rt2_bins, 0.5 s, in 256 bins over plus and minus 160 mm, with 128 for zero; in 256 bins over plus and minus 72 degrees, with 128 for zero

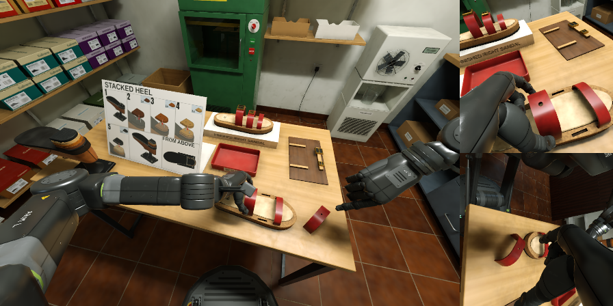R 308 -323 151, 34 13 -93, -59 80 -10, 72, tips 15 -12 123, 15 105 124, 6 43 74, -10 40 66, -21 39 60. L 344 -58 66, -13 -42 -90, -96 27 1, 51, tips 16 -2 124, 15 -91 125, 7 -45 63, -10 -43 56, -22 -42 51. Base. Head 0 46. Camera 94 -2 555, 66 0 -75, 0 -100 0

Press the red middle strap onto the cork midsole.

0 117 162 74 143 128 135 64 128 128 128 128 128 128 128 128 128 128 128 128 128 128 128 150 147 185 124 127 136 88 127 135 128 128 120 128 128 130 134 128 130 133 128 130 132 128 128 128 128 128
